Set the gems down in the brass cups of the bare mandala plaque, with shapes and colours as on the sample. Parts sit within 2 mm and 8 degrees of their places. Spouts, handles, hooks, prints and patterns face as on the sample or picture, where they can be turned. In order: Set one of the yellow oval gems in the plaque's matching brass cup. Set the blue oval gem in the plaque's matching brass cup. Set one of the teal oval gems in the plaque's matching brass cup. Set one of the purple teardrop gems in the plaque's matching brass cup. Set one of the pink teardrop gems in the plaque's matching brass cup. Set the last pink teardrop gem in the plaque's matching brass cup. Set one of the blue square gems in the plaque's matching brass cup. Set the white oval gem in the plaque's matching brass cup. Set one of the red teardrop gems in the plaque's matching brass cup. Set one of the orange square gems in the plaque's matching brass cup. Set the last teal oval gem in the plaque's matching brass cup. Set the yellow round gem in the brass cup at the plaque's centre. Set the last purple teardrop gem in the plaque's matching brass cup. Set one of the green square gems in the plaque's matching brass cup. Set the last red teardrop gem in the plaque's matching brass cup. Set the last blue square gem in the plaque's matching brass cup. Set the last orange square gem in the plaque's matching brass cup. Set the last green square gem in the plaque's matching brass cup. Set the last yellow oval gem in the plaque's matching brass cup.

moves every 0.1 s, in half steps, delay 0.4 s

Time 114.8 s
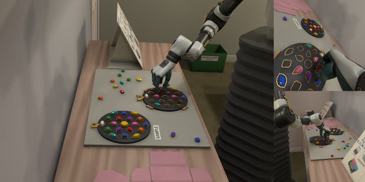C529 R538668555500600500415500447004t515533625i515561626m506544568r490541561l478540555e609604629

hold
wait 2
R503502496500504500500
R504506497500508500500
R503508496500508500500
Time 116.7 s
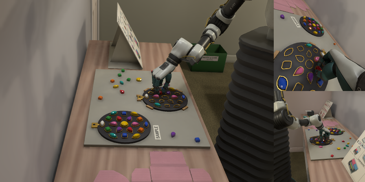C529 R538671554500600499413500450005t514532624i515561626m506544568r490541561l478540555e612607625

Rm500499503r500499503l500500502
R500492498i500499500m500500502r500500502l500500502
R500484498m500500502r500500502
R487474504502498500500r500500502
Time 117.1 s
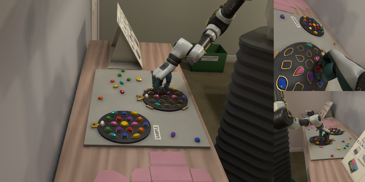C529 R538671554500600499413500450013t515527625i515566626m506544570r490541562l478540556e612607625

R463470517502494500500
R431474535500490500500t500499500i500501500l501499501
R398484553500486500500
R378492564500482500500
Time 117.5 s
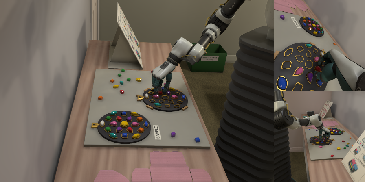C529 R538670554500600499413500450013t515527624i515567626m506543573r490540565l478540558e611606626

R370494565500480500500
R379494562500482502500
R390492556500486502500
R402494551502488502500
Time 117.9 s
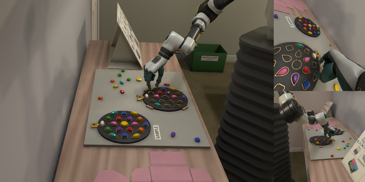C529 R527666561500600500416500445014t515526624i516568626m506543574r490540566l478539559e595592634

R411494549502488500500
R424496542500488500500
R437496534500488500500
R452496524500490502500
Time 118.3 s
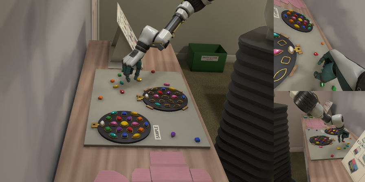C529 R502665574500600500424500435014t515526624i516568626m506543574r490540566l479539559e579581632

R468496516
R483498508500496500500
R494496503
R500496500
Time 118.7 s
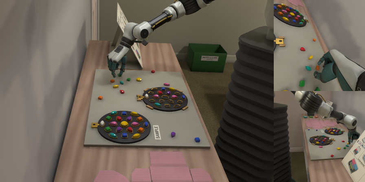C529 R486665583500600500429500430014t515526624i516568626m506543574r490540566l479539559e572584624

hold
hold
R502496498
hold
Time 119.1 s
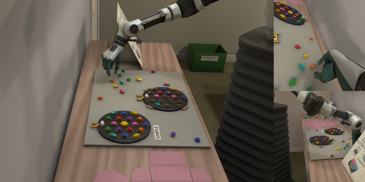C529 R481665585500600499432500427014t515526624i516568626m506543574r490540566l479539559e569586619

hold
hold
hold
R506494501
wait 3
R504510486
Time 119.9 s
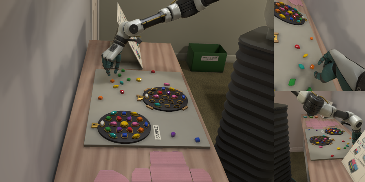C529 R480665585500600499432500427014t515526624i516568626m506543574r490540566l479539559e569586618

R505524478
R507536477502498500500
R506532487
R505524493
R502512498t500506500i500495500
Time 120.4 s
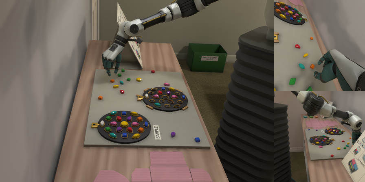C529 R481665585500600500431500427014t515526624i516568626m506543574r490540566l479539559e569587618

hold
Ri500495500
Rt500505500i500493500
Rt500504500i500493500
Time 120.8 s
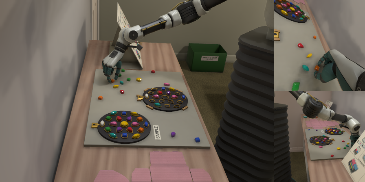C529 R481672582500600500432500426014t515526624i516568626m506543574r490540566l479539559e570593613

Rt500504500i501492499
Rt500501500i501494499
Rt500505498i501491497m500500499r500500498l500500499
R504498501m500500497r500500497l500500498
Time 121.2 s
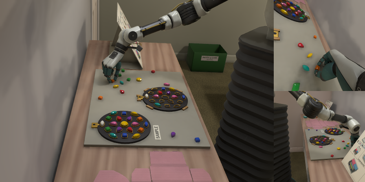C529 R481673582500600500432500426007t515532625i515565626m506543574r490540566l479539559e570593612

R504490501t500507498i501491498l501500497
R506478499m500500497r500500497
R513464494500502502500t501507499m500500497l500501498
R530458490500504500500i501493498r500501498
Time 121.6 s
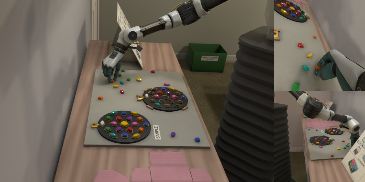C529 R481673582500600500432500426004t515533625i515562627m506543574r490540566l479539559e570593612

R557464481500506500500
R580474472500508500500
R593488468500508500500
R593494466500508500500
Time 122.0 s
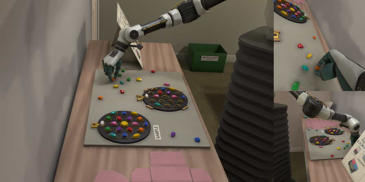C529 R482670582500600500432500427004t515533625i515560626m507543570r490540562l479539556e570591616

R591498466498508498500
R591496466498510498500
R602496463498510500500
R614496461498512500500
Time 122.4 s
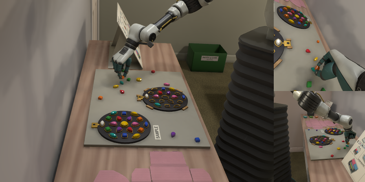C529 R495665578499600501429500430004t515532625i515560626m507543569r490541561l478540555e576581630

R625496458500512500500m500500499r500501499l501500499
R627496457500512500500
R623496456500512500500
R619498457500512498500
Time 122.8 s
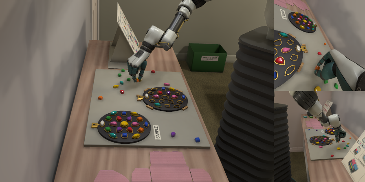C529 R514665571500600501425500434004t515533625i515560626m507543569r490541561l478540555e581577636

R606500462500510498500
R589504466500508500500
R564510474500506500500
R537514483
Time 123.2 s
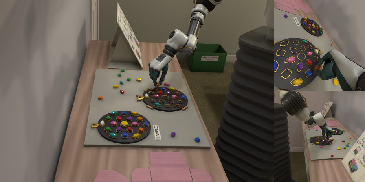C529 R538665563499600500419499441004t515533625i515560626m507544568r490541561l479540554e598585640

R515514492
R504510497
hold
hold
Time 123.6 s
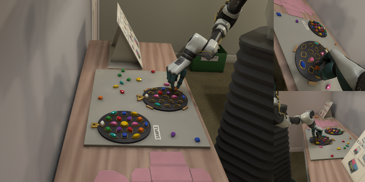C529 R556666557499600500416499446004t515533625i515560626m507544568r490541561l479540554e626602632

hold
hold
hold
R499500496
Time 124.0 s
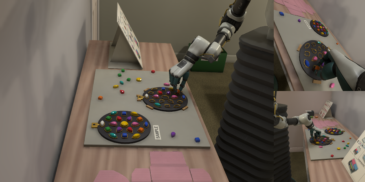C529 R558668556499600500416500446004t515533625i515560626m507544568r490541561l479540554e630605629

hold
R499500496
hold
hold
R501502496500502500500
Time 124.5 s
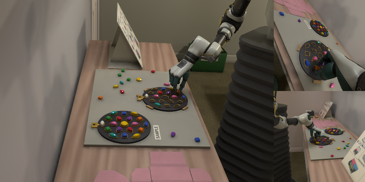C529 R558668556499600500416500446004t515533625i515560626m507544568r490541561l479540554e630605629

R501508496
R503510496
R503510496
R500506498
R500504498
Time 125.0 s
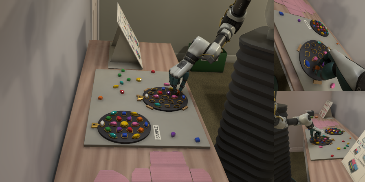C529 R558669556499600500415500447004t515533625i515560626m507544568r490541561l479540554e630605629

R500502498
hold
hold
Rt501504499i501497499
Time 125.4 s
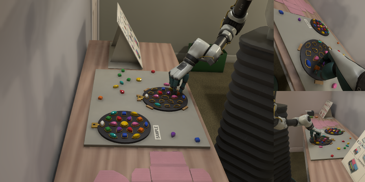C529 R558671556499600500415499447004t515532625i515560626m507544568r490541561l479540554e631606627

Rt500501500i500500501
Rt500498500i500502500
Rt500496500i499504500
Rt500492499i499507498m500500502r500500501l500500501
Ri499507499r500500502l500499502
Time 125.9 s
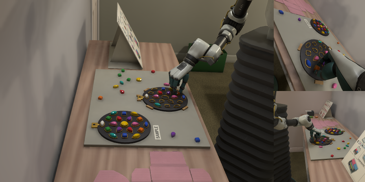C529 R558671556499600500415499447005t515532625i516560626m507544568r490541561l479540554e631606627

Rt500495499i499506499m500499503l500499504
Ri500501500m500499503r500500502l500499504
R500492498t500500499i500501500m499500504r500499504
R500484498t501506499i501495499m499501502r500499502l500500501
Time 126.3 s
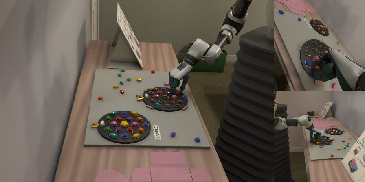C529 R558671556499600500415500447011t515528625i515565626m507543569r490541561l479540555e631606627

R486474502m500501498r500500499l501501498
R460468511500498500500t500506500m500500497r500500497
R433472521500496500500t500498501i500501501m500500501r500500501l500500501
R411482530500494498500t499500500i500499500m500500501r500500501l500500501
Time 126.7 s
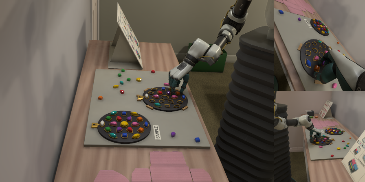C529 R558670556500600500415500447016t515525624i515568625m506543573r490541565l478539559e631606627

R400492537500492498500t500499500i500501500m500501503r500500503l500499502
R386496541500492500500t500499500i500501500
R373496545502492502500t500498501i499502501
R369494547502492502500m500500501
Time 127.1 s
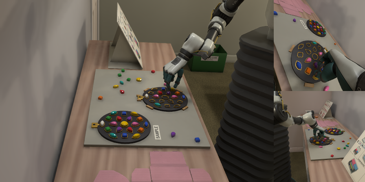C529 R549666559500600500416500446010t515529624i516565625m506543572r490540564l479540558e618599635

R373494545500492502500
R383494543500492500500
R392494540500492502500
R411496532500494502500
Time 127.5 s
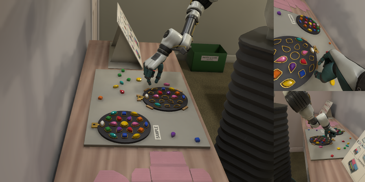C529 R526665568500600500419500441012t515528624i515567625m506544574r490540566l479539559e589579640

R432498527500496500500
R453496518502496500500
R470496510
R485496506
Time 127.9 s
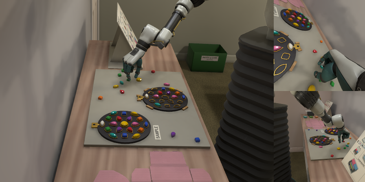C529 R503665577500600500423500437013t515527625i515567626m506544574r490540566l479539559e578575635

R494498503
hold
R502496498500500500500
hold
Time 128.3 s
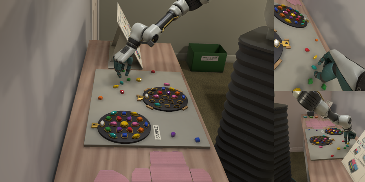C529 R494665581500600500424500435013t515527625i515567626m506544574r490540566l479539559e575579630

hold
hold
hold
hold
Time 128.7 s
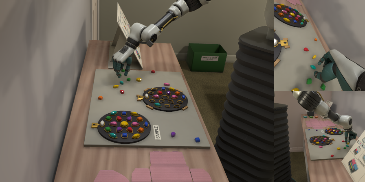C529 R493665581500600500424500435013t515527625i515567626m506544574r490540566l479539559e575580630

hold
R504496501
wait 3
R501510490500498500500
R498524486500496500500
R498534484
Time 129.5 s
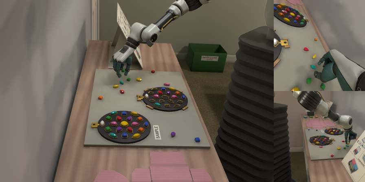C529 R493665582500600500424500435013t515527625i515567626m506544574r490540566l479539559e575579630

R500532488
R503524494
R502512498t500506500i501494500
R502502498
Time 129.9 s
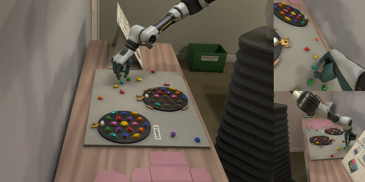C529 R493668580500600500425500434013t515527625i515567626m506544574r490540566l479539559e576584628

Rt500506500i501494500
R504498499t500505500i500493500
Rt500505500i500494500
Rt500501500i501492500
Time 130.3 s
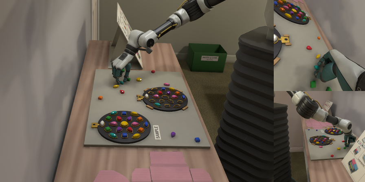C529 R492673579500600500425500434009t515530625i515564626m506544574r490540566l479539559e578591624

Rt500504499i501494498m500500499r500500499
R502500500t500505498i501493497m500500497r500500497l500501498
R502498500t501510498i502491497l501500497
R502490500i501490498m500500497r500500497
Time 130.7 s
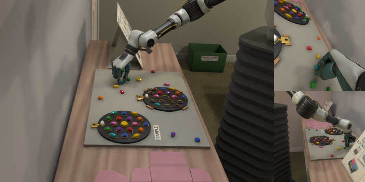C529 R493673579500600500425500434003t515534625i515560627m506544574r490540566l479539559e578591623

R506480499500496500500m500500497r500500497l500500498
R515464492500484500500
R530456486500470500500
R549464478500452500500m500500498r500501499l500501499
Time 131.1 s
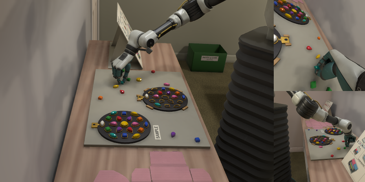C529 R492673579500600500425500434002t515535625i516559627m506544572r490540563l479539557e578591623

R564478474500438500500
R572486471500428500500
R577492470500424500500
R579494468500420500500
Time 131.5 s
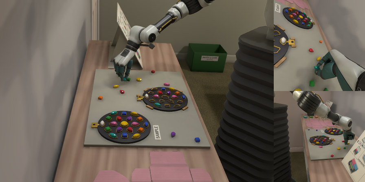C529 R496667578500600500435500424002t515534625i515559627m506544569r490540561l478539556e576583628

R581496467500418498500
R581496467500418498500
R579498468498422498500
R568500473500430500500
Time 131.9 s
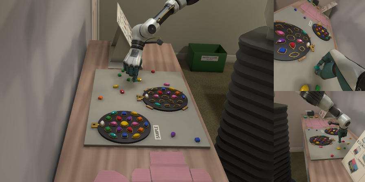C529 R510665573499600500477500403002t515534625i515559627m506544568r490541560l478540555e571572630

R556504477500444500500
R536508485500462498500
R524510489500476498500
R511508493
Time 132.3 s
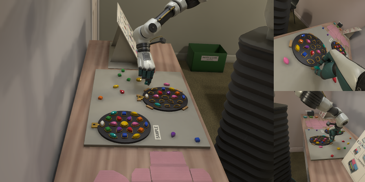C529 R525665567500600500531500405002t515534625i515559627m506544568r490541560l478540555e572577629

R504506497
hold
hold
hold
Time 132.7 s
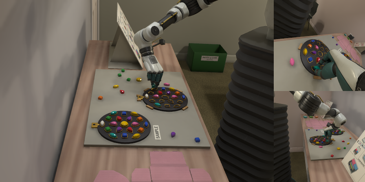C529 R532668564500600500553500415002t515534625i515559627m506544568r490541560l478540555e574585625

hold
hold
R500498500
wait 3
R502502500500498500500
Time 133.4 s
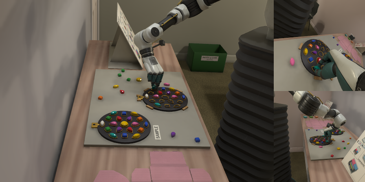C529 R532668564500600500553500415002t515534625i515559627m506544568r490541560l478540555e575587625

R502506500
R502508500
R502508498
R502506498
hold
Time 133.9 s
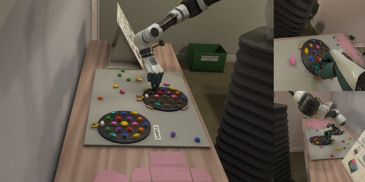C529 R532669564500600500554500416002t515534625i515559627m506544568r490541560l478540555e575587624

R500500500
hold
hold
R500498498
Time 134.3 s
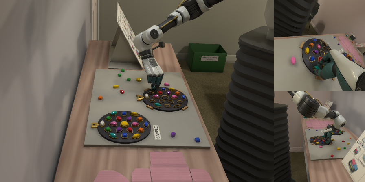C529 R532671564500600500554500416002t515534625i515558627m506544568r490541560l478540555e576589623

hold
hold
hold
hold
hold
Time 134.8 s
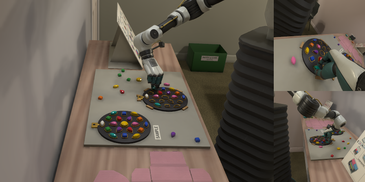C529 R532671564500600500554500416002t515534625i515558627m506544568r490541560l478540555e576589623

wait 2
Rt501506498i501494498
Rt500502500i500498500
R502500500t500499500i500501500
Rt500497500i500503500
Rt500495499i499506499
Rt500491499i499512498m500500503r500500502l500500502
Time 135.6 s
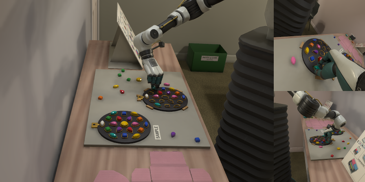C529 R532671564500600500554500416002t515534625i516558627m506544568r490541560l478540555e576590623

Rt500495499i499511496m500500505r500498503
Rt500499500m500500502r500498503
R500494498i500500499m500500502r500499503l500500502
R500486498t500503500i500498501m500500502
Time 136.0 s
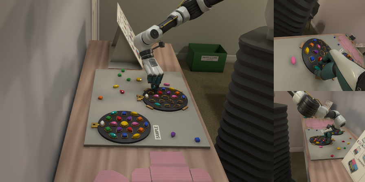C529 R532671564500600500554500416006t515531625i515560628m506544568r490541560l478540555e576589623

R497478504500498500500i500496502r500501502l501499502
R483470520500492500500m500500502
R464470544500486500500t500492500i500505501
R437476576500478500500i500506500
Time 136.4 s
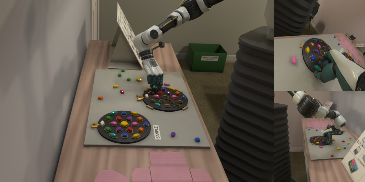C529 R532671565500600500554500416015t515527625i515570624m507544571r491539564l478540557e576589623

R423486595500472500500
R429492589500474500500
R446496569502478500500
R468496546502484500500
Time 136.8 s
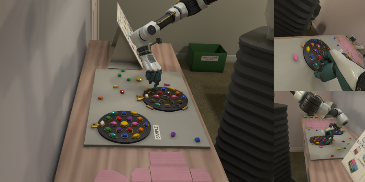C529 R528666569500600500558500418013t515528625i515567626m507543573r491540566l479539559e573584624

R484496526502490500500
R494496511
R499496504502498500500
hold
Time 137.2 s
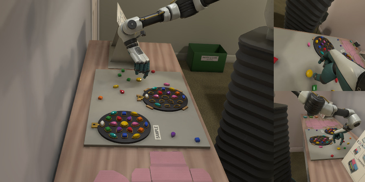C529 R514665586500600499571500429022t515521625i515573626m507543574r491540566l479539559e567587615

hold
R502496498
hold
hold
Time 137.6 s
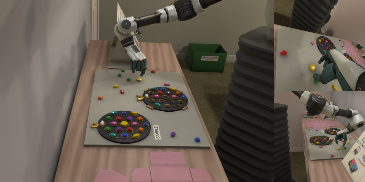C529 R512665590500600500574500432022t515521625i515573626m507543574r491540566l479539559e565588611

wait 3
R504494499
hold
hold
R504496499
hold
hold
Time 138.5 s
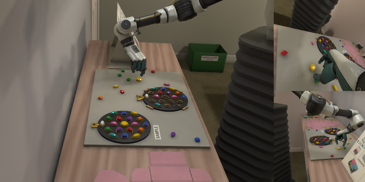C529 R512665590500600500574500433022t515521625i515573626m507543574r491540566l479539559e565588611

R508506499
R514520498
R516532498
R514534498
R508528497
R504516497t500503500i500498500
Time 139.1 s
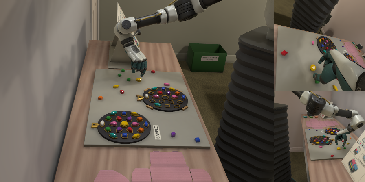C529 R512666590500600500574500433022t515521625i515573626m507543574r491540566l479539559e565588611

Rt500507500i500494500
Ri500494500
R504498501t500506500i500493500
Rt500505500i500493500
